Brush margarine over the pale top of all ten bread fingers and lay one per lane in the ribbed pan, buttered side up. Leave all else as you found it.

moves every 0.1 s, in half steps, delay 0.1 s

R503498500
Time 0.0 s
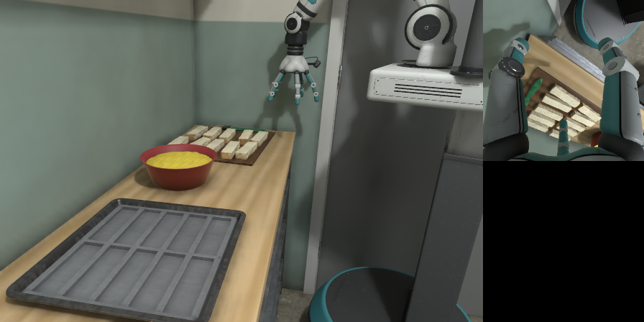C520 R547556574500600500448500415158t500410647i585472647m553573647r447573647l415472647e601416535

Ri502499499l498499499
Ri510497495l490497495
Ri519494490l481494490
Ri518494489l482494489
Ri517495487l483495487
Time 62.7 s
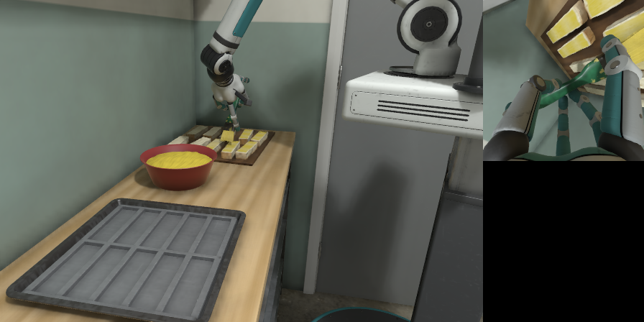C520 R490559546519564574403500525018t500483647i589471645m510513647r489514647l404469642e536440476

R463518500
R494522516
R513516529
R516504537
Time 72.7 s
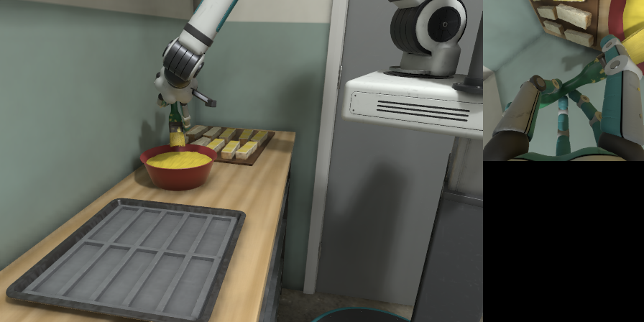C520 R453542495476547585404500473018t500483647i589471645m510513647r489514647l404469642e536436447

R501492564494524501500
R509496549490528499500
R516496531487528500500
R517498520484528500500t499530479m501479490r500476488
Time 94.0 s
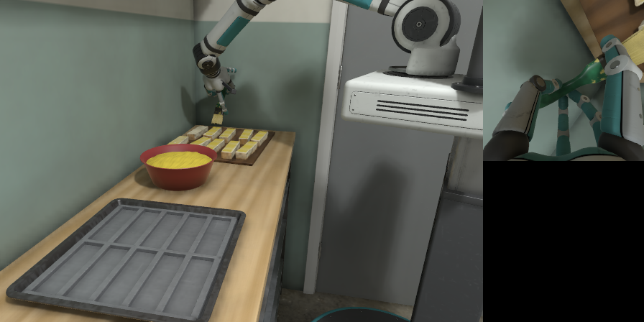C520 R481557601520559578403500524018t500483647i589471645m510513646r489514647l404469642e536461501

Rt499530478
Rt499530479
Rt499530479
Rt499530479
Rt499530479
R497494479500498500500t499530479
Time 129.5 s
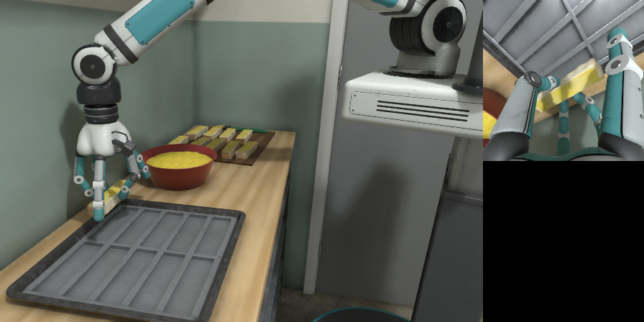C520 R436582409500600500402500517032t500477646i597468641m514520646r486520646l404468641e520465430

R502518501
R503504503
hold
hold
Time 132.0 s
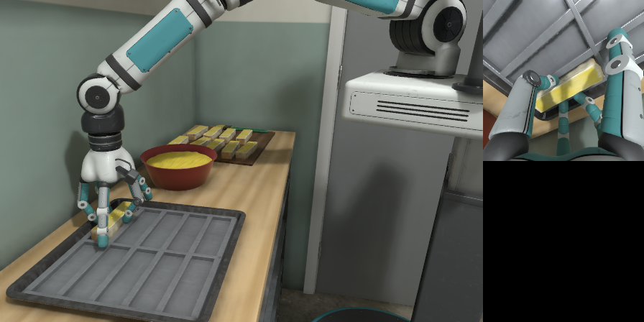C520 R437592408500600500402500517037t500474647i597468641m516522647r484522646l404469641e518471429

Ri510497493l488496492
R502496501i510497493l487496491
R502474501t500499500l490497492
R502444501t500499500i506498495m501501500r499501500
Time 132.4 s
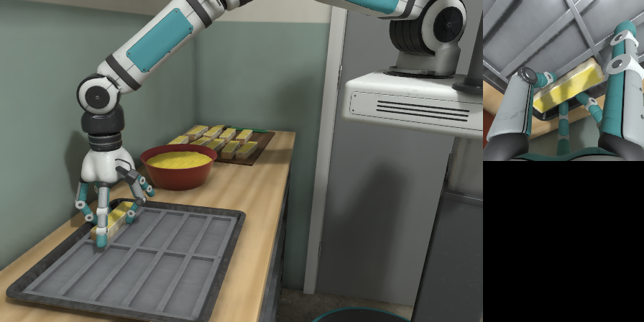C520 R436591408500600500402500517048t500468647i607465634m519526647r482526646l390464632e519470430

R506422508l497499497
R513414516500502500500
R526432540i503499497
R543464567498502499500i503499497l496499496
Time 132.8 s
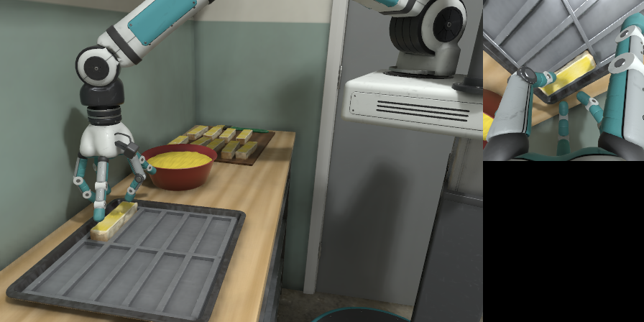C520 R438576410499600500402499518050t500467647i610464632m519527647r481526646l390464632e523457433

R554486585498504499500
R556494592500504500500i503499497
R558498593501504498500
R559500591501504498500
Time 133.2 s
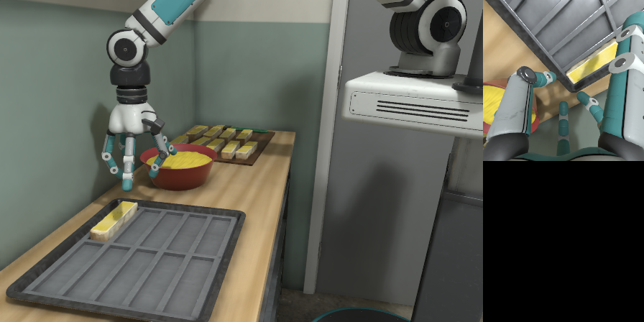C520 R449573429500600499402500520050t500467647i611464631m519527647r481526646l390464631e528445442

R559498591
R558498593500504500500
R558498593
R558500593501504498500
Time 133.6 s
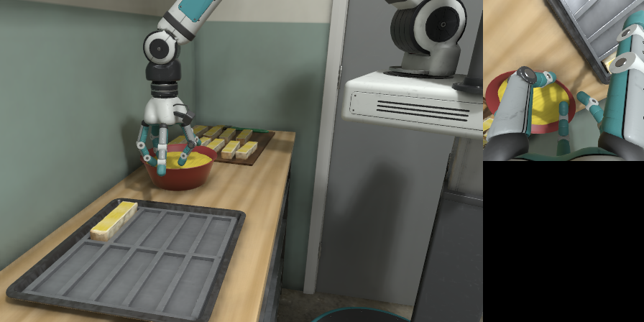C520 R461574449500600499403500523050t500467647i611464631m519527647r481526646l390464631e534437452

R558498593
R559498591503504500500
R559498591502504501500
R558498590500504500500
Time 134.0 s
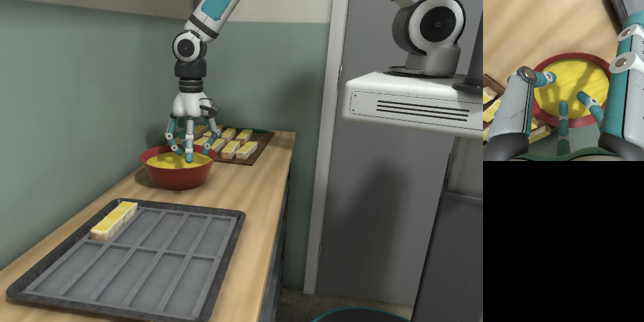C520 R475574472499600500403500526050t500467647i611464630m519527647r481526646l390464631e539432461

R558500593
R558500593501504498500
R558500593
R556498592500504500500
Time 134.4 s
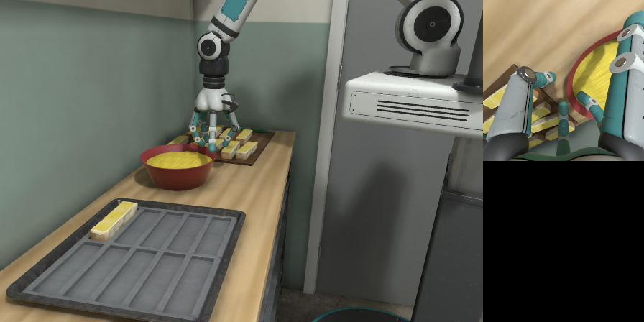C520 R487574492500600499404500528050t500467647i611464630m519527647r481526646l390464631e545430471

R559498591
R559498591503504500500
R558500593503504500500
R556500592501504498500
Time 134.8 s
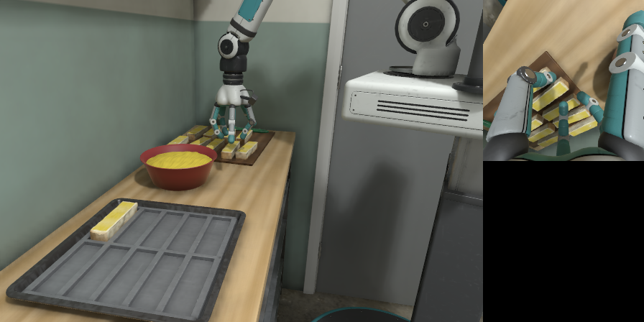C520 R497574510500600500405500531050t500467647i611464630m519527647r481526646l390464631e551429481

R553502583
R545508571500502500500
R531522547
R516536521503502500500
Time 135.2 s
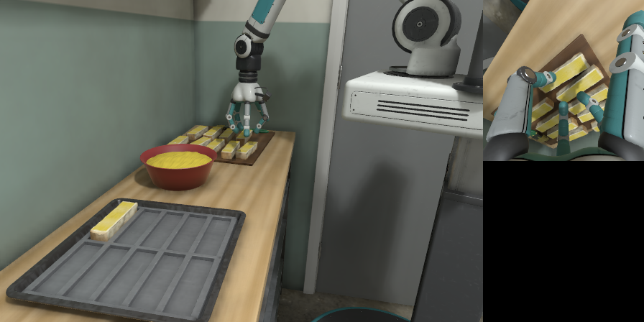C520 R508577527500600499405500533050t500467647i611464630m519527647r481526646l390464631e554431490

R505530504
hold
hold
R503498500
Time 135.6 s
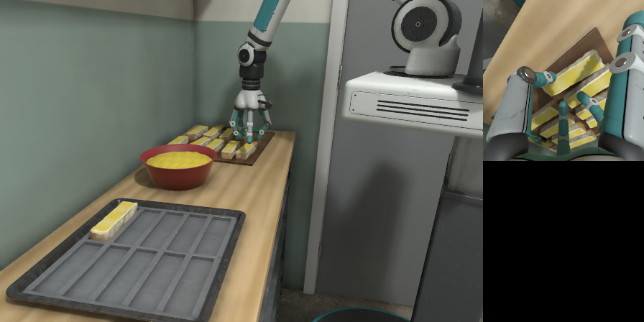C520 R508581528500600500406500533050t500467647i611464630m519527647r481526646l390464631e552433491

hold
hold
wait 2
R500500500
hold
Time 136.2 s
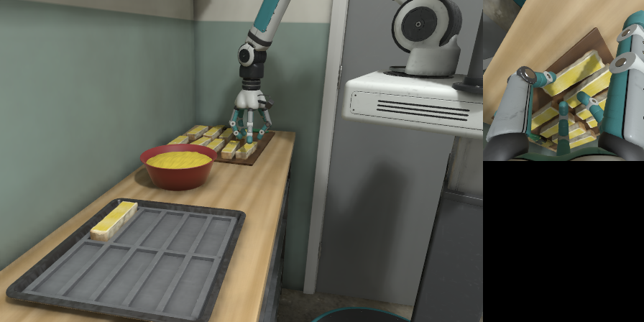C520 R508581528500600500406500533050t500467647i611464630m519527647r481526646l390464631e552434492

hold
hold
R502520501
R503540503
R503542503
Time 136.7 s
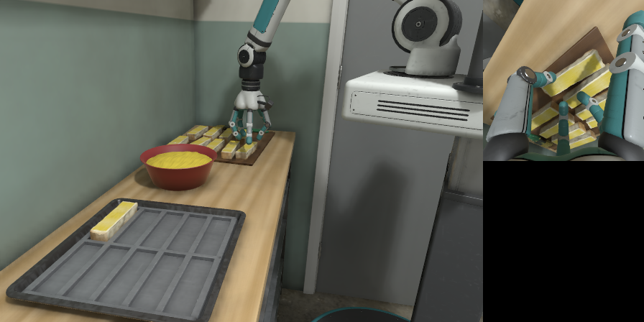C520 R508584528500600500406500533050t500467647i611464630m519527647r481526646l390464631e550437493

R502530501t500502500i501500499m499499500r500499500l498499498
R501516498t500505500m497496500r502496500
R501506498t500508500m495493500r505494500
R503502500t500505500m497496500r503497500
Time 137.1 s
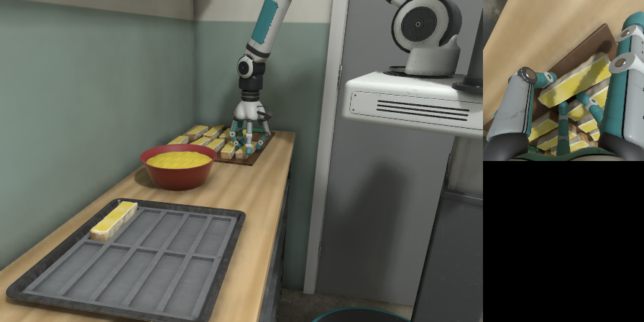C520 R508590528500600500406500533044t500471647i610464631m518524647r482524646l389464631e548440495

Rt500505500m497496500r503496500
Rt500499500m500499500r503496500
Rt500502499m499498499r501499500
R503494500t500506497i500500499m497496497r502497498l500501500
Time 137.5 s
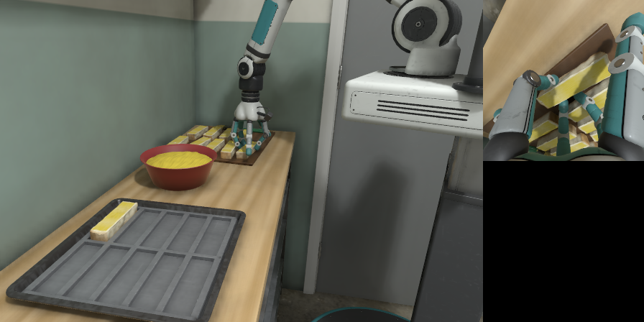C520 R508590528500600500406500533037t500473647i610464632m516521647r485521647l389464631e548440495

R503468500i497501502m497496498r501498498l503501503
R501436498t500506498i496501503r502497498l505502504
R500410497i498501502l504501503
R498402490i499500500l503501503
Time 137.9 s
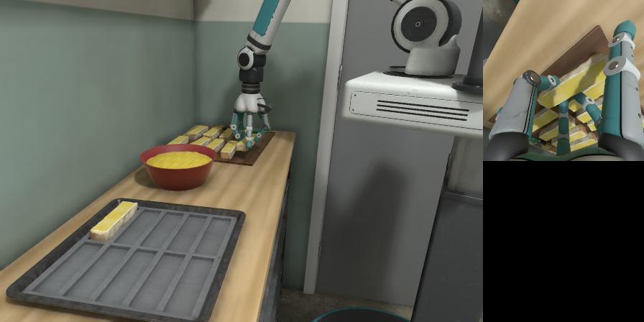C520 R508578528500600500406500533034t500476646i603467638m515521646r485521646l394466636e553432491

R484422469l505502504
R471452442r502497499l504501503
R459480419498498499500i495502503m498496499l501500501
R452494405499496502500i494502504
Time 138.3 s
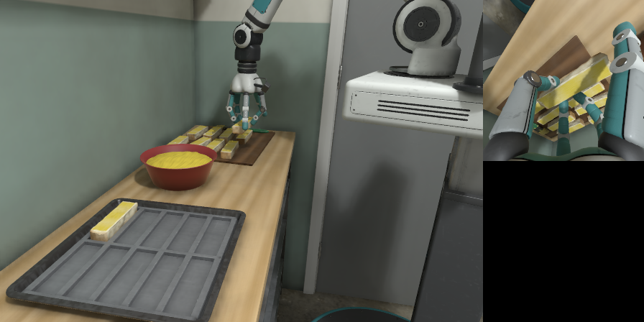C520 R502567517500600500406500533034t500476646i602467638m515520647r485521646l400467640e556425481

R451502399499496502500
R453502401499496502500i496501502m497496498r502497499
R451500402
R450500401499496502500
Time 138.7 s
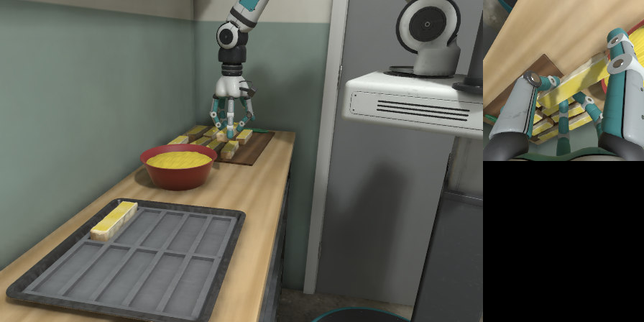C520 R491567495500600500405500530033t500476646i596469642m515520647r486520646l397466638e551425471

R450502401
R451502402499496502500
R451500402
R451500402499498502500
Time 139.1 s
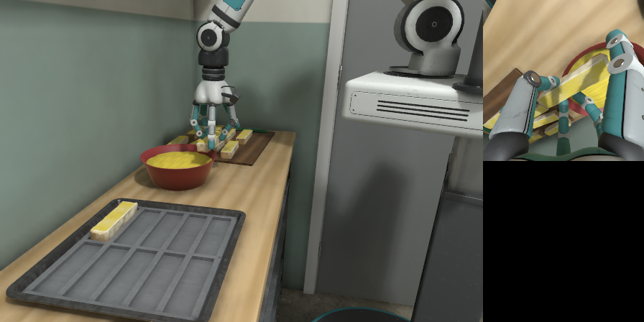C520 R480568473499600501404499528032t500476646i595469642m514520646r486520646l397466638e545427461

R451502402499496502500
R451502402
R451500402499496502500
R451500402
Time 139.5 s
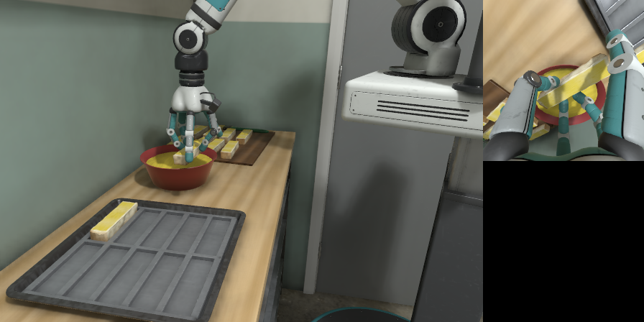C520 R467569448499600501403499525032t500476646i595469642m514520646r486520646l397466638e539432451

R451500402499496502500
R451500402
R451500402500498503500
R451502402500496503500
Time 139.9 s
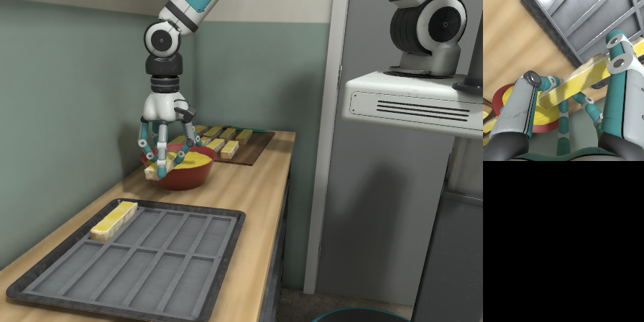C520 R457569429498600501403498524032t500476646i595469642m514520646r486520646l397466638e534438441

R453502401499496502500
R451500402
R451500402499496502500
R451500402
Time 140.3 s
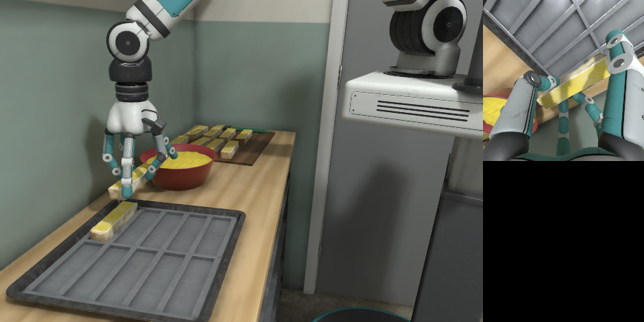C520 R445570405498600501402498521032t500476646i595469642m514520646r486520646l397466638e528449430

R453500401497496503500
R453500403
R455500410500498503500
R457502417500498503500
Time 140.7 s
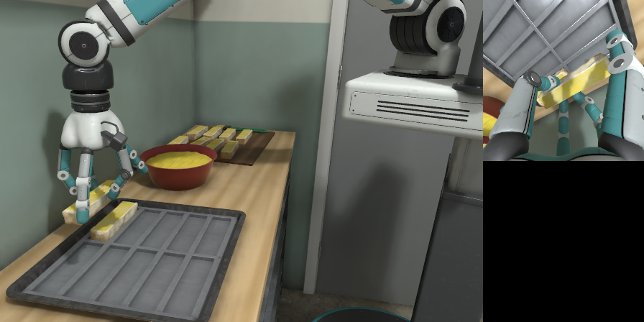C520 R434571384497600501402497519032t500476646i595469642m514520646r486520646l397466638e524464420

R470522436499498502500
R484548460499498502500
R493562481
R498562493
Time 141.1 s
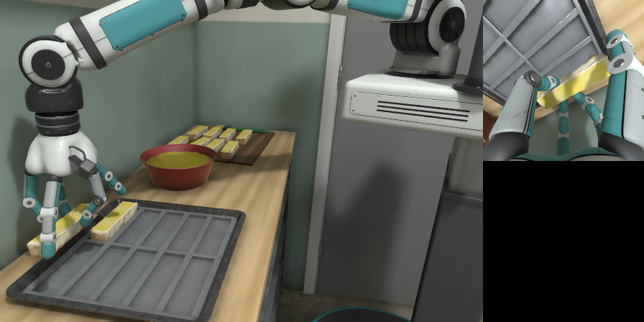C520 R430582376497600501402497518032t500476646i595469642m514520646r486520646l397466638e521483415

R503542500
hold
hold
hold
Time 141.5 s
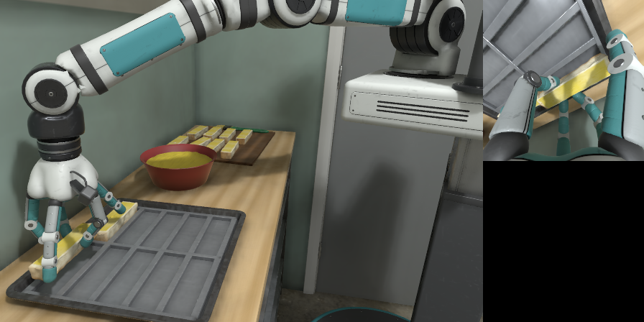C520 R430585376497600501402497518032t500476646i595469642m514520646r486520646l397466638e520486415

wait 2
R503496503
hold
R504496501
hold
R504496501
R504500501
R504514501
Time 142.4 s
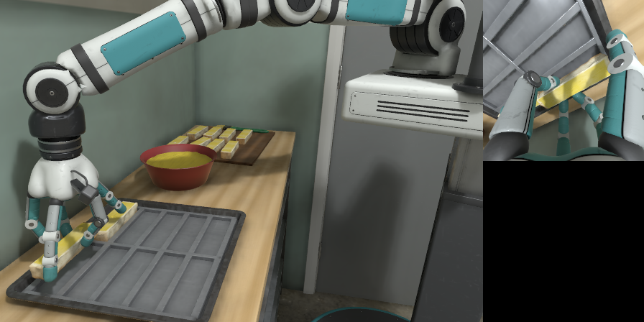C520 R431586376497600501402496518032t500476646i595469642m514520646r486520646l397466638e520486415

R504526501
R504528501
R504522501t500502499m499497499r500498499
R504510501t500501500m500499500r500499500
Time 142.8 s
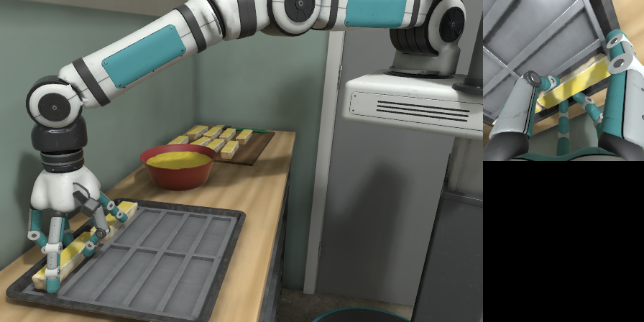C520 R431592376497600501402497518032t500476646i595469642m515520646r486520646l397466638e520491415

R504504501t500499500m500501500r500501500
Rm500501500r500501500
Rt500499500m501501500r499501500
Rt500499500m501501500r499501500
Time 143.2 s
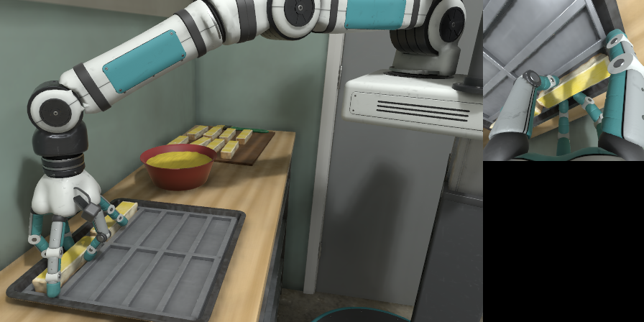C520 R431592376497600501402497518036t500474646i595469642m515521647r485521646l397466638e520492415

Rt500496500m503503500r498503500
Rt500493500i507498496m504504500r496504500l496499497
Ri510497494r497504500l494498495
R504494501i513496491
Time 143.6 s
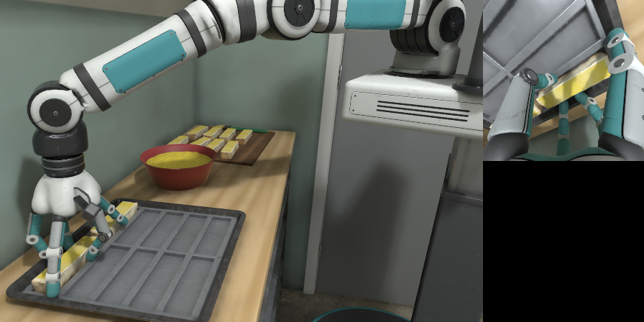C520 R431592376497600501402497518045t500469646i601467639m518525647r482525646l394465635e520491415

R504470501i512496491l496499496
R503440503t500499500m501502500r499501500l496499497
R507418511
R512414523
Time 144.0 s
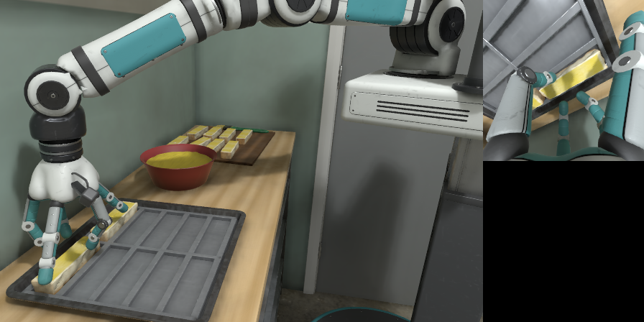C520 R431582377496600501402496518049t500467646i612463630m519526647r481526646l391465632e521481416

R523436550l497499497
R535468579
R541488597
R542494600
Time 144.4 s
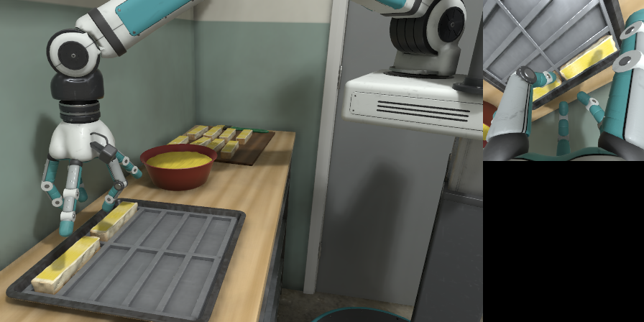C520 R438573395496600500402496518050t500467646i612463630m520527647r481526646l388464630e524461423

R543498601500500497500
R544498600
R543498601
R543498601
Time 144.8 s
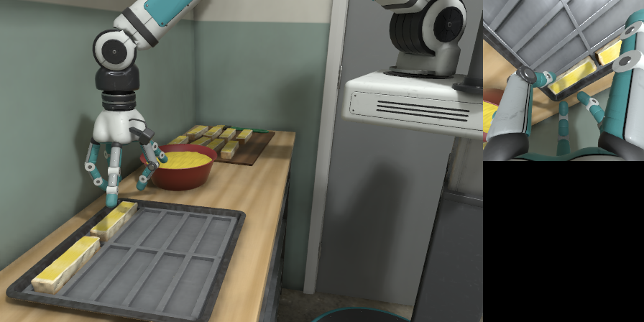C520 R446573414497600500402497518050t500467646i612463630m520527647r481526646l388464630e527449433

R543498601
R543498601
R545498602501500498500
R543498601
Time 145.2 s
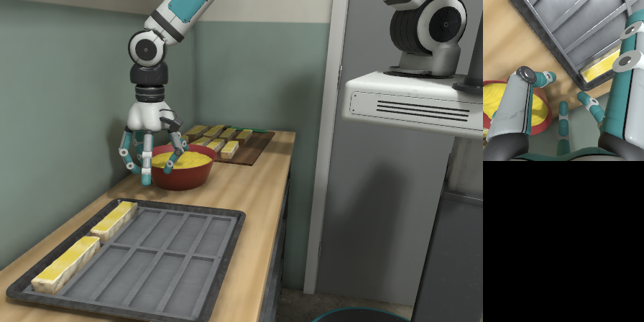C520 R455573436497600500402497518050t500467646i612463630m520527647r481526646l388464630e531441444

R543498601
R543498601
R543500601
R543498601501500498500
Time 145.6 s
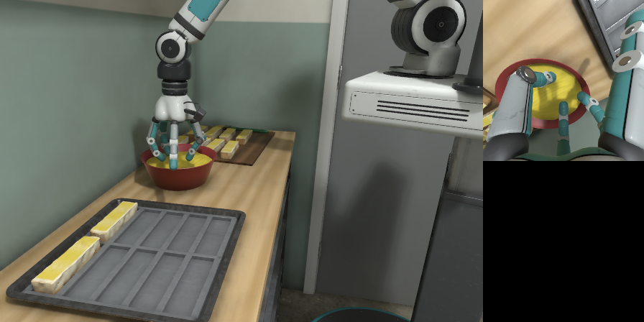C520 R463574458498600500402498518050t500467646i612463630m520527647r481526646l388464630e535436455

R543498601
R543498601
R544500600
R543498601
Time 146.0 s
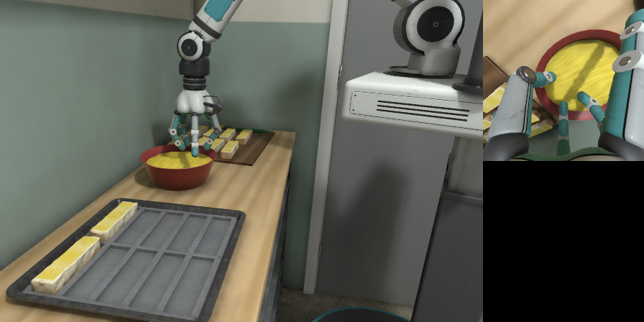C520 R472574480498600500402498518050t500467646i612463630m520527647r481526646l388464630e539434466

R543498601501500498500
R543498601
R543498601
R543498601
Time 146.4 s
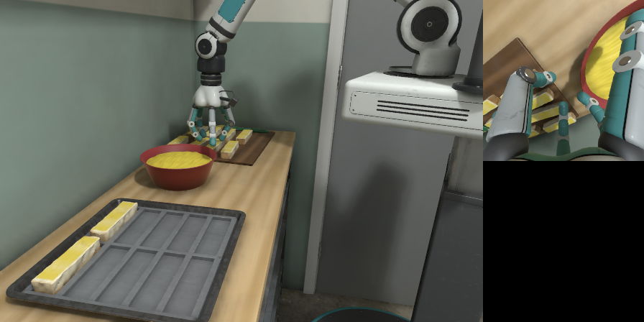C520 R481574503499600500402499518050t500467646i612463630m520527647r481526646l388464630e543433476

R543500601
R543500601
R543498601501500498500
R543498601
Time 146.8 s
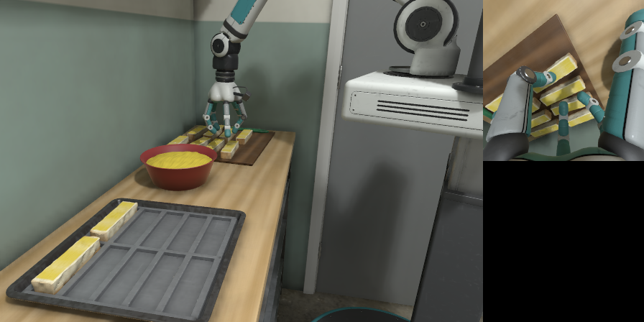C520 R491574528499600500402499517050t500467646i612463630m520527647r481526646l388464630e547435487

R542498600
R542500600
R543500601
R544500600
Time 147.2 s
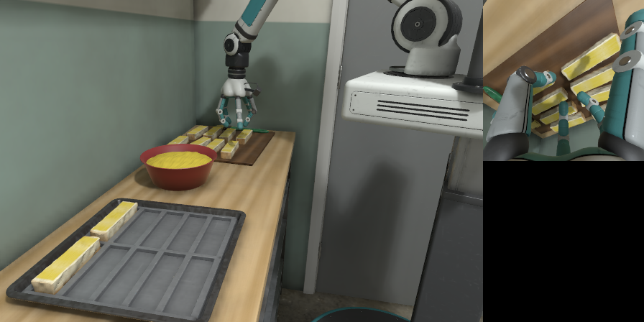C520 R498574547499600500402499517050t500467646i612463630m520527647r481526646l388464630e551439498

R539502590501500498500
R532508577
R521522549
R510536522
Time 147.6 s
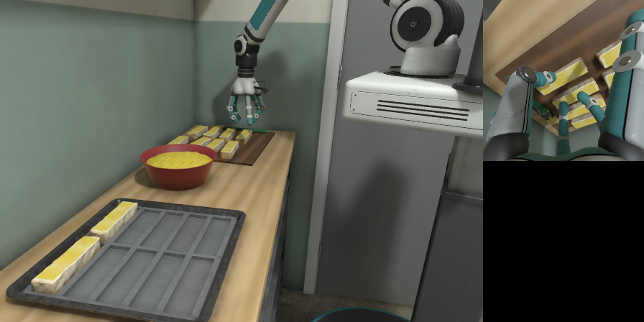C520 R505578564500600500402500517050t500467646i612463630m520527647r481526646l388464630e554445506

R503528503
R501510498
hold
hold
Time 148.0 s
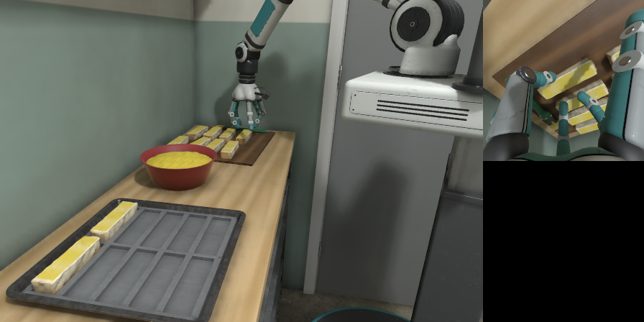C520 R505581564500600500402500517050t500467646i612463630m520527647r481526646l388464630e553447508

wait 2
R500498497
hold
R500498497
hold
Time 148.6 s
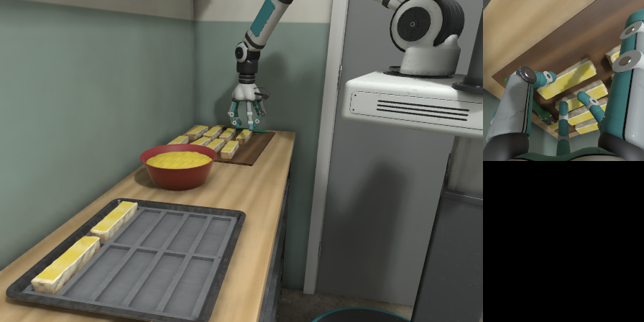C520 R505581564500600500402500517050t500467646i612463630m520527647r481526646l388464630e553447508

hold
R496520502500502500500
R492542501500504500500
R493544499500504500500
R497530500t500501500m499498500r500499500
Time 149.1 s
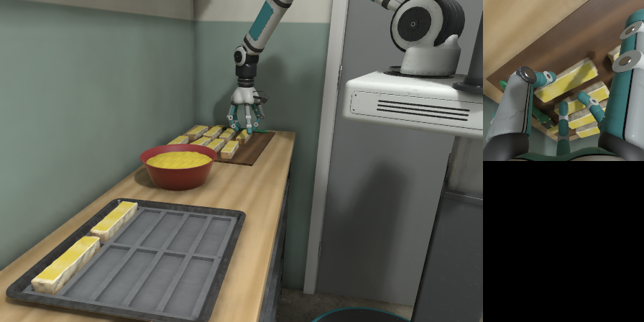C520 R504587564500600500402500519050t500467646i612463630m520527647r481526646l388464630e550452510

R503518500t500505500m497495500r503496500
R504508498t500508500m495493500r505494500
Rt500505500m496496499r503497500
Rt500505500m496495499r503496500
